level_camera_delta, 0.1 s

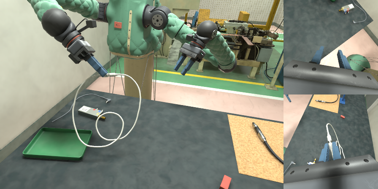R -125 263 588, 68 71 -19, 5 -31 -95, 12. L 187 345 813, -52 81 -27, -46 0 89, 45. Camera 534, 1 51 86, 100 -2 0

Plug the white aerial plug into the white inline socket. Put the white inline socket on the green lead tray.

R459502472504509500488 L500500500
